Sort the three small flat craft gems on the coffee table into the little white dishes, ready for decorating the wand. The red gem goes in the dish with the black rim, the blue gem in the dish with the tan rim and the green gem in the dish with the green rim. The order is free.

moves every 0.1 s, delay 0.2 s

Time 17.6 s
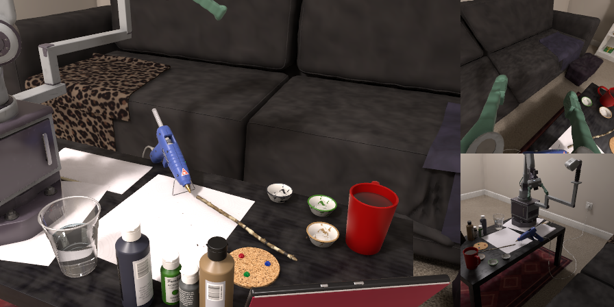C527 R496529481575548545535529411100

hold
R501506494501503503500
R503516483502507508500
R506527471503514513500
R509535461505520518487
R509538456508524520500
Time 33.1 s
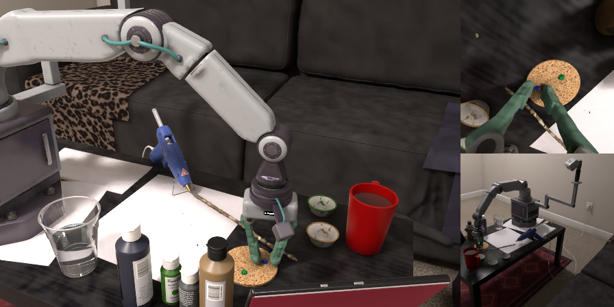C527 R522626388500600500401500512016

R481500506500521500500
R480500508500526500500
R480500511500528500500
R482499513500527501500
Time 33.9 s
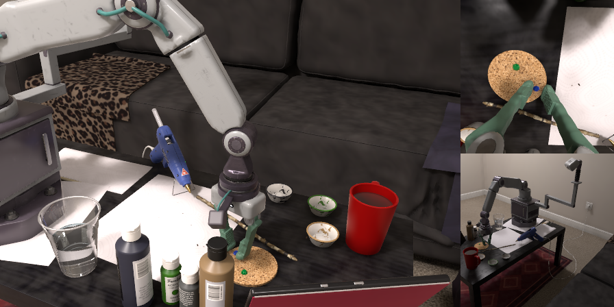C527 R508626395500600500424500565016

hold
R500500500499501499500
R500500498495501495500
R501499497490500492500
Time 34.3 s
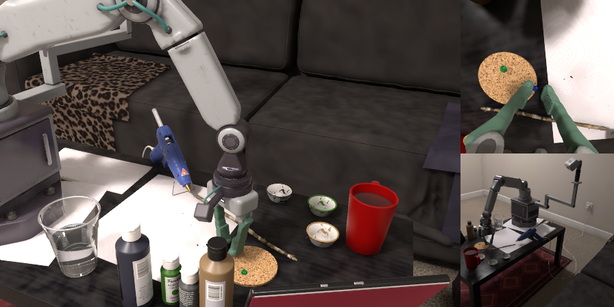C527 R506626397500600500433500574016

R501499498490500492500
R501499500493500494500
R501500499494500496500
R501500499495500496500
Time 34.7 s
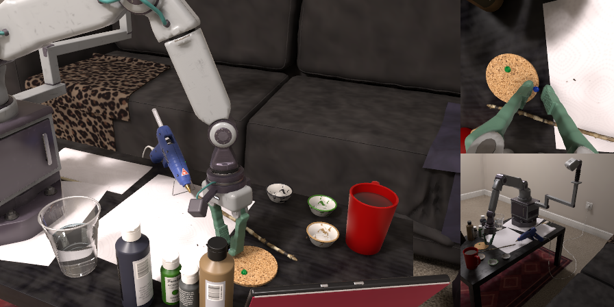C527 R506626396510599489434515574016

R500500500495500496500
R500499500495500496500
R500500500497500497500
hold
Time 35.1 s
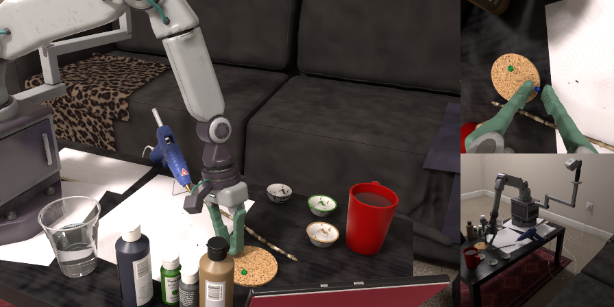C527 R507626396516597481435525572016

R500500500
hold
R500500500500500500496
R500501500
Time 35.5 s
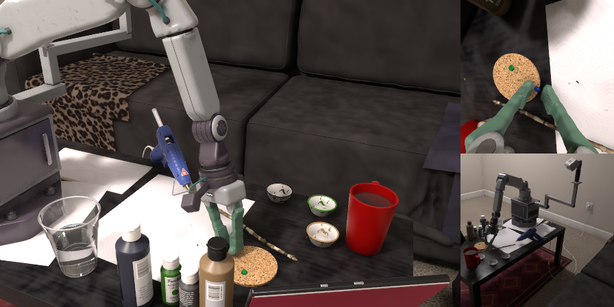C527 R507626396519596479436528571016

R501503499
R501504499
R500504500
hold
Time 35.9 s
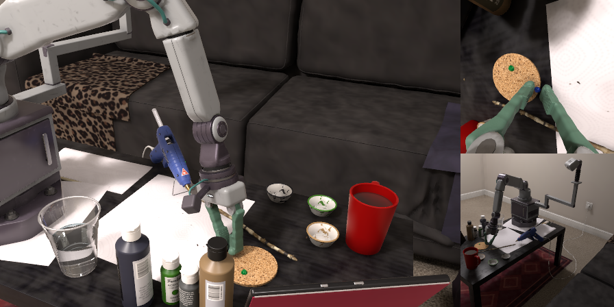C527 R507627396519596479436528571012

hold
R500502500500500500496
hold
R501501500
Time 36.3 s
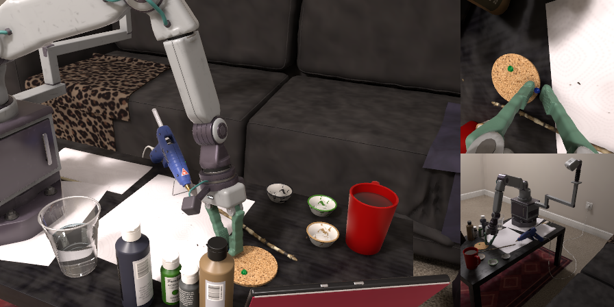C527 R507627396519596479436528571012

hold
R500501500500500500497
hold
hold
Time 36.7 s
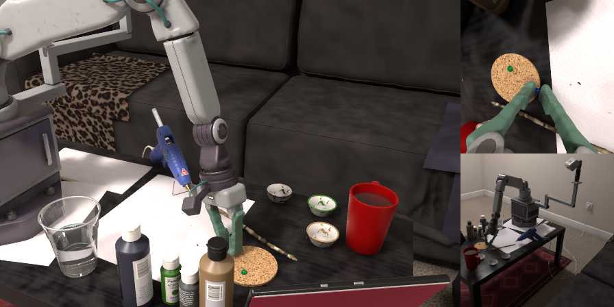C527 R507628396519596479436528571008

R500500500
R500498500
R500492500
R501487501499499500500
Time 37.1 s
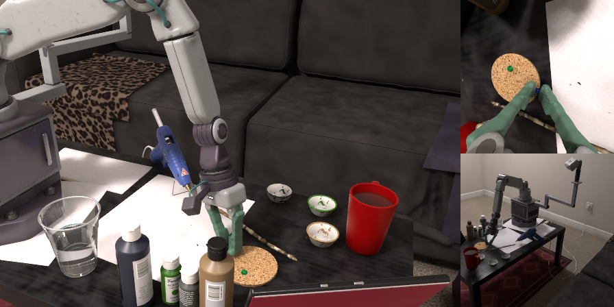C527 R507627396519596479436528572008

R509483502495491500500
R519482503490482500500
R527484503487475502500
R530488504485472505500
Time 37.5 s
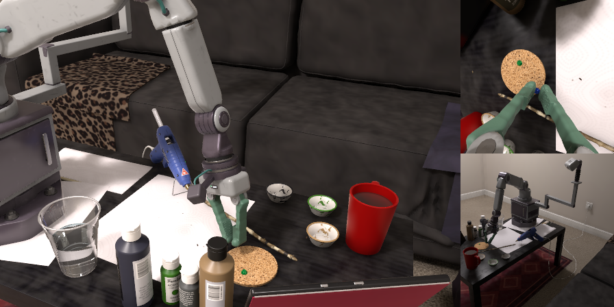C527 R510621397521595476430532564008

R529491504484472507500
R529493505483472508500
R530496505483472509500
R531497505484473510500
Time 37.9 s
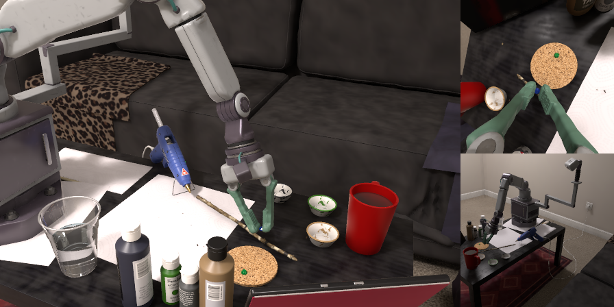C527 R522616399526590464409535522008

R532498505483473511500
R533500505483474511500
R533502505485476509500
R533503505486478508500
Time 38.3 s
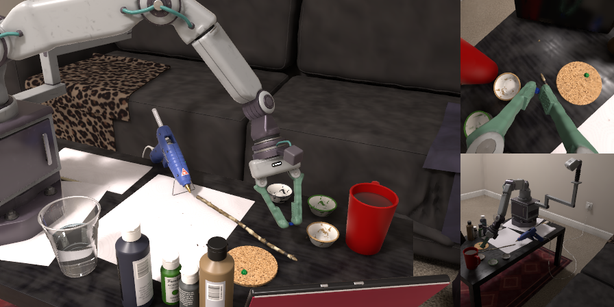C527 R536615401529583453405520476008

R532504506488481506500
R528507505491486503500
R520507503494491500500
R510503501497495499500
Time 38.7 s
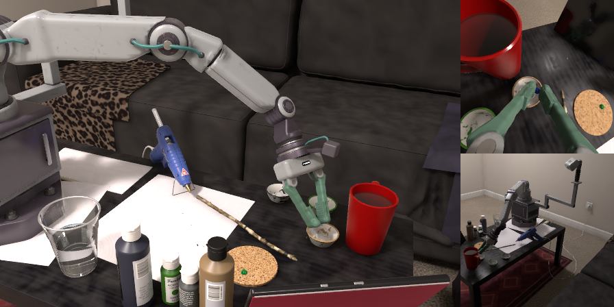C527 R550617403535577447415502447008

hold
R501500500
hold
hold
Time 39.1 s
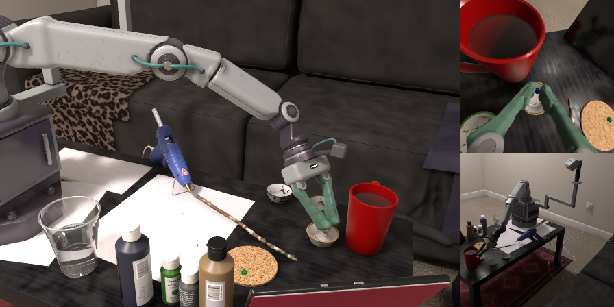C527 R553618404538575446419500442008

R498508499
R497515498
R498515499
R500510500
R500506500
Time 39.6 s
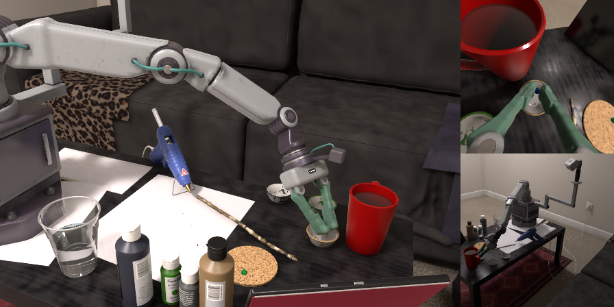C527 R553622404538575446419500442008

R500503500500500500505
hold
hold
hold
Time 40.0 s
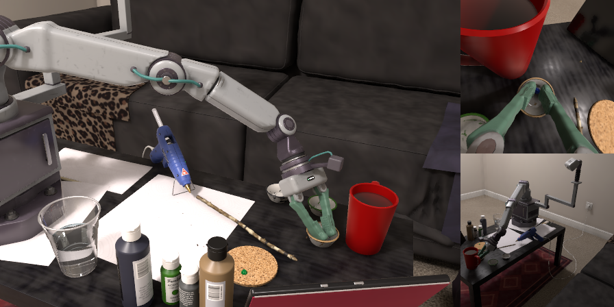C527 R553625403538575446419500442008

hold
hold
R501490500
R499482499501501500500
R491483495506508499500
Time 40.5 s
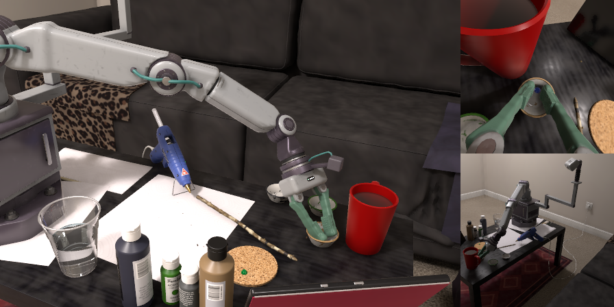C527 R553625403538575446419500442013

R484489491511517499500
R480493489514523497500
R479496489515527495503
R480498489515528494503
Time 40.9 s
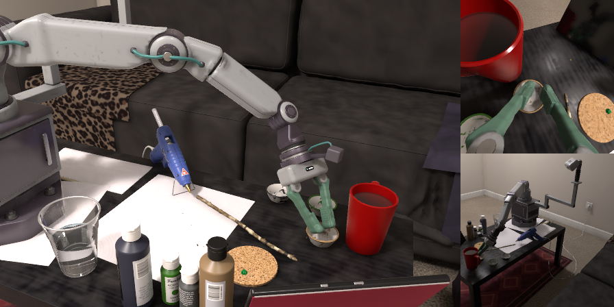C527 R549618401533579448412505453013

R481499489515529493500
R482499491514529493500
R483499491513529494504
R484500491512529494500
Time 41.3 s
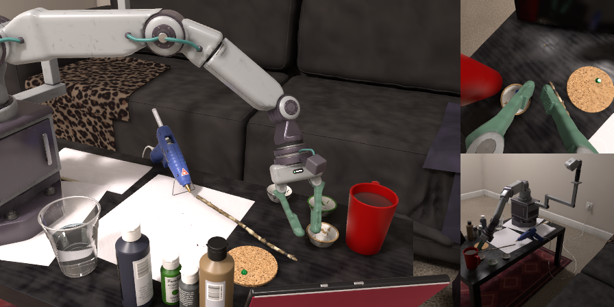C527 R541617397521588456402521495013

R484500492512529494500
R484500492511530495500
R485500492511530495503
R485501492511530496500
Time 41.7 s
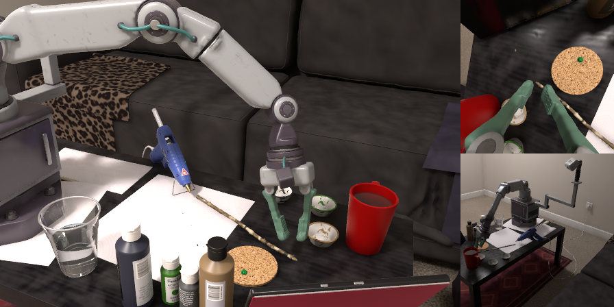C527 R533617393513593467413527542017

R485501492510530496500
R485502492509530497500
R484503491509531497500
R484503491509531498500
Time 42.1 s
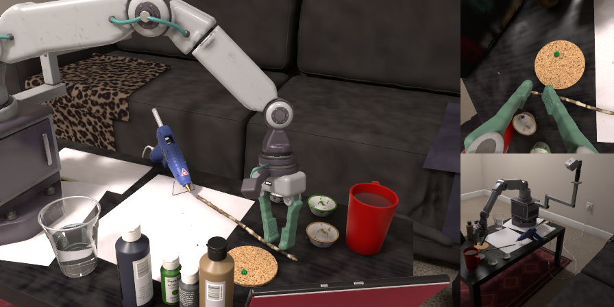C527 R527617389507597478443522579020

R483503491509531499500
R482504490509531499500
R483505490508530500500
R485506491507525501500
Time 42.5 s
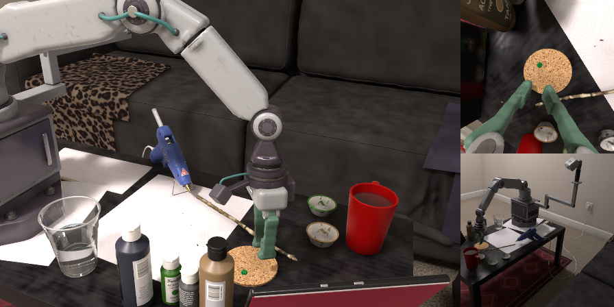C527 R519618385502599490487511599020

R488507493505519501500
R493505496502510500500
hold
hold
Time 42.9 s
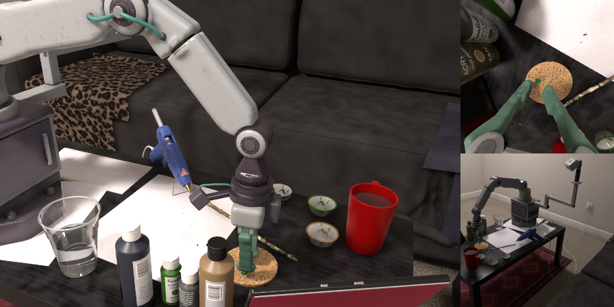C527 R513621381500600499526501597020

hold
R500507502500499501497
R499514504
R499513503
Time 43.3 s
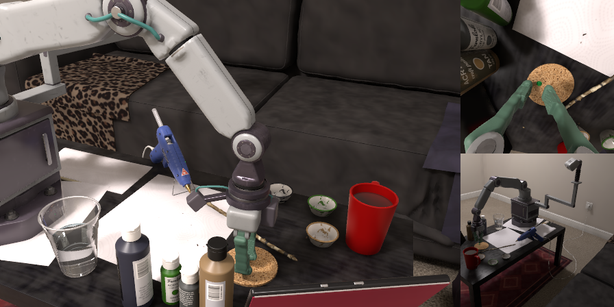C527 R512622381500600500528500596020

R501507502500499499500
R502503508500496499500
R503501515500493500500
R504500520500490500500
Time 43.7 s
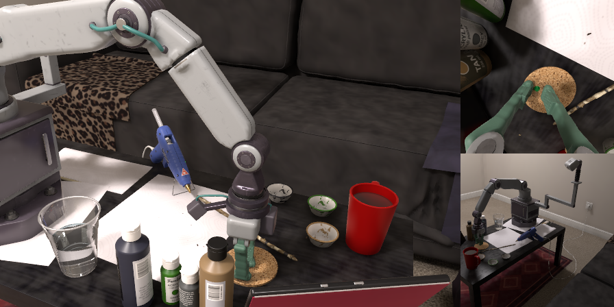C527 R512626383500600500526500597017

R503500523500487500500
R502500523500487500500
R501500522500487500500
R500500519500489500500
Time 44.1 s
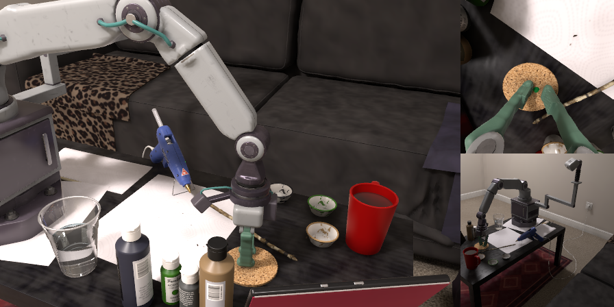C527 R514627392500600500510500600017

R500499515500491500500
R500500510501494500500
R500500506
R500500502500499500500
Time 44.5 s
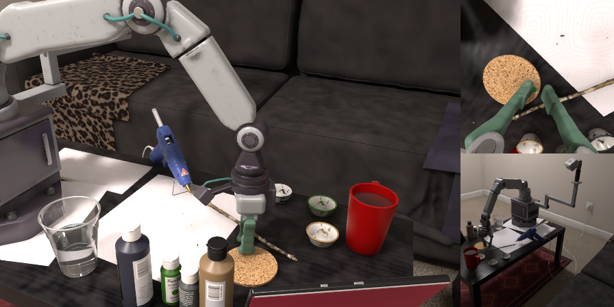C527 R514626399500600499494501600017

R500500500498499500500
R500500498492500500500
R499499497485501500500
R499499498482500499500
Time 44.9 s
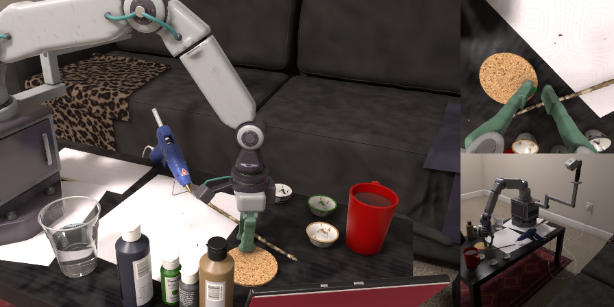C527 R514627400500600497492503600017

R500499498482500499500
R501500499489500499500
hold
R500500500499500500500
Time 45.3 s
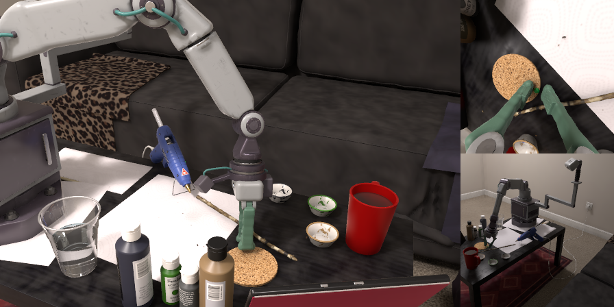C527 R514626399502596472493528596017

hold
hold
R501502500500500500496
R503504500
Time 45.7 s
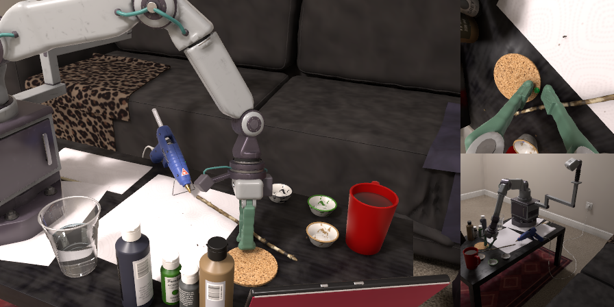C527 R514626399502596471493529595017

R502504500
hold
R500501500
R500501500500500500495
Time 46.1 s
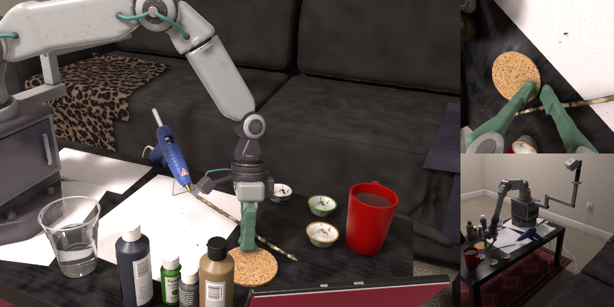C527 R515627399502596471493529595013

hold
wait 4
R500500500
R500498500
R500492500
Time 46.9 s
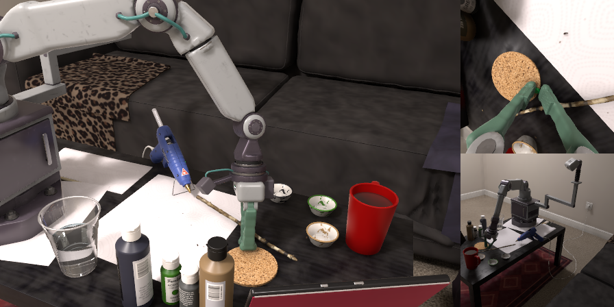C527 R515627399502596471493529595008

R501487501500498500500
R507484505499489500500
R514484510497479501500
R519486513495472502500
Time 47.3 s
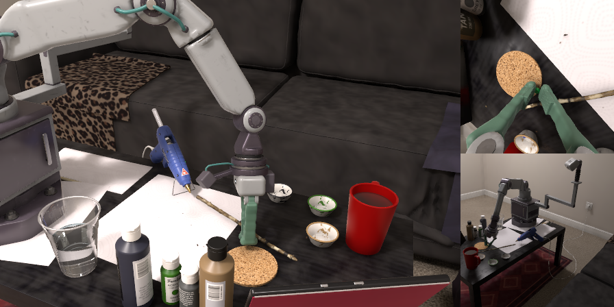C527 R516622400504596471486529595008

R521489514494467503500
R521492514493466504500
R521494514492467504500
R520496513492467505500
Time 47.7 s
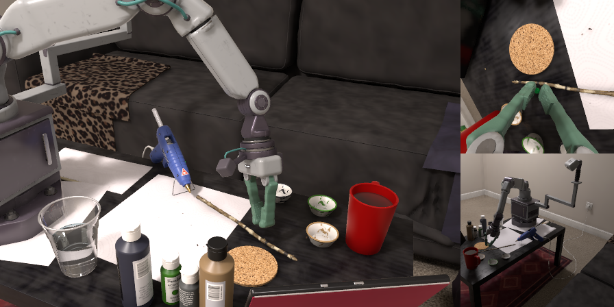C527 R523618405513594467449535579008

R519497513491467505500
R519497513490467505500
R519497513489467506500
R519498512489468506500
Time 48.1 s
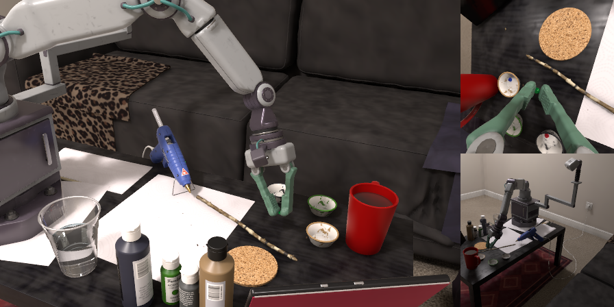C527 R532616411523590464416537539008

R519499513488468506500
R520500513487468505500
R520500514487469505500
R521500514486469505500
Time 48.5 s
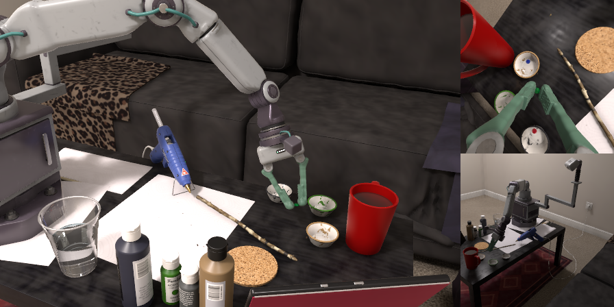C527 R540615417533586462406531488008

R522501515485469505500
R523503516484469504500
R524504516484471503500
R523506516486476501500
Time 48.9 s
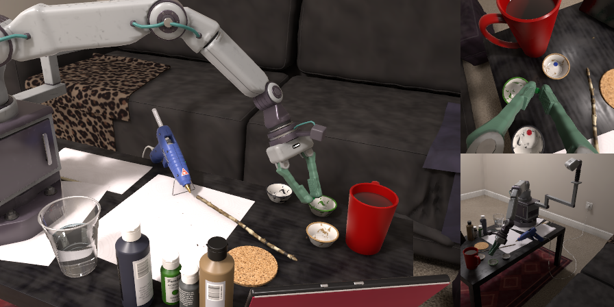C527 R550615424545581462421516441008

R519506513489482500500
R510504507494490500500
hold
R501500500
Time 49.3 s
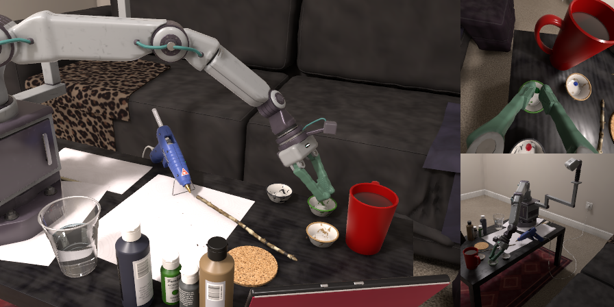C527 R558618430555575463444500417008

hold
hold
R499508499
R499516498
R500516498
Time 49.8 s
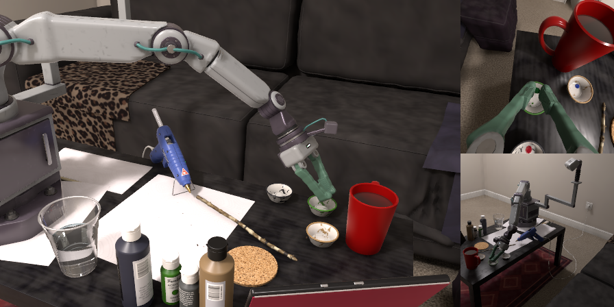C527 R559618430556574463445500417008

R500511499
R500506500
R500503500500500500504
hold
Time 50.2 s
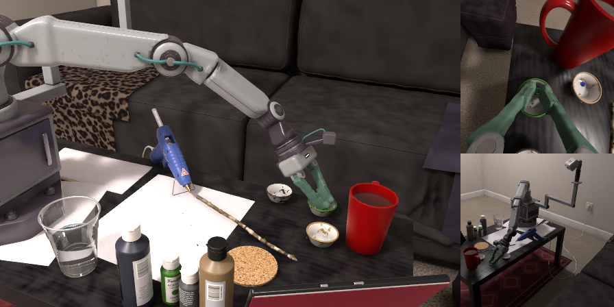C527 R558624429556574463445500417008

hold
hold
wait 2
R500490500
R499479500500500500518
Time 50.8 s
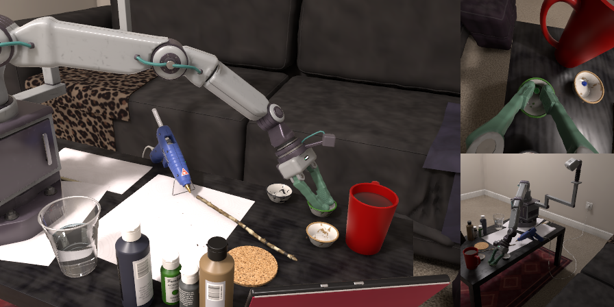C527 R558625429556574463445500417012

R495468500
R489462500500500500540
R482462499500500500540
R475465499500500500532
